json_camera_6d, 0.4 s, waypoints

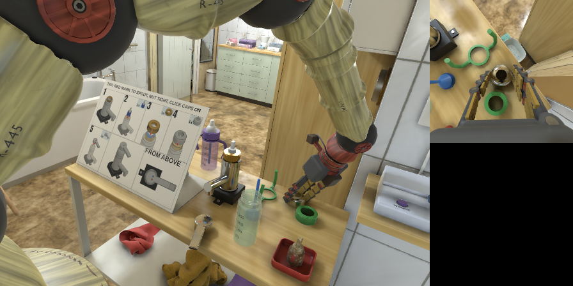R 244 153 816, -25 62 74, 91 -11 39, 53. Camera 503, 8 -90 -43
{"arm": {"position": [0.244, 0.153, 0.816], "rotation": [-0.329, -0.773, 0.542, 0.912, -0.111, 0.395], "gripper": 0.053}}

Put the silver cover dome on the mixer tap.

{"arm": {"position": [0.224, 0.063, 0.776], "rotation": [-0.178, -0.772, 0.610, 0.968, -0.028, 0.248], "gripper": 0.043}}
